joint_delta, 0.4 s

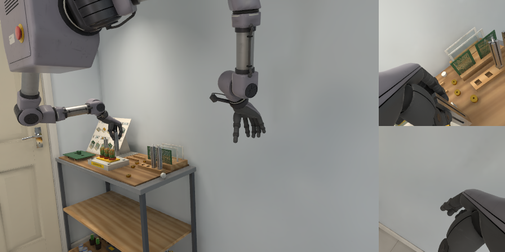R joints -65 130 103 -25 -22 154, 486 -386 280, 0 0 -100, 100 0 0, 96, tips 15 -12 123, 26 105 124, 5 106 125, -16 106 122, -40 102 103. L joints -8 32 106 26 -58 8, 452 418 203, 1 0 -100, -100 2 -1, 15, tips 15 -32 124, 22 -62 125, 5 -61 126, -12 -43 56, -28 -40 51. Torso joints 699. Base. Camera -299 -806 453, 75 65 -14, 65 -76 -4

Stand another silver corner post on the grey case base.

R499501500502499498500 L400694459649660536486t502483494i499509497m500509496r500500500l500501500 B500500500
